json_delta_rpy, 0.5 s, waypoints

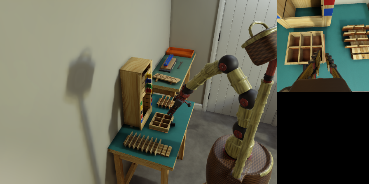R 594 -83 68, 40 12 -91, 28 -96 -1, 19. Base. Camera -131 1192 1268, 53 -64 -56, -78 -62 -3

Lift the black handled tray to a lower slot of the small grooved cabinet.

{"arm": {"position": {"x": 6.8, "y": 1.9, "z": -18.9}}, "base": {"forward": -0.2, "left": 0.2, "turn_left": 0.0}}
